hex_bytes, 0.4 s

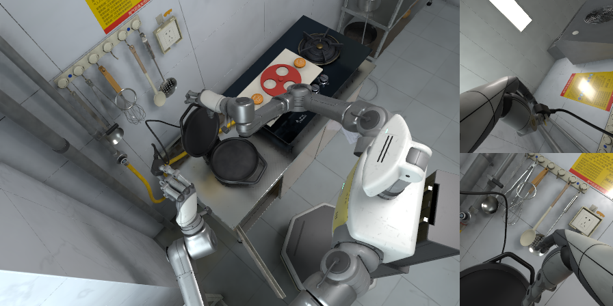R -234 1020 683, -47 84 28, -72 -55 43, 99, tips 9 -7 134, 26 107 136, 7 109 136, -10 44 72. L -262 730 293, -73 -33 60, -50 85 -15, 3, tips 18 -43 131, 17 -76 134, 7 -49 68, -11 -46 60. Base. Camera 1953, -10 90 42, 99 11 0

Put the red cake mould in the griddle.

3C45E87329C086476746F80E8438017FE75A8007FF74C8008008008008147ED800800800800FFF800800800800800800800800800800800800800800800
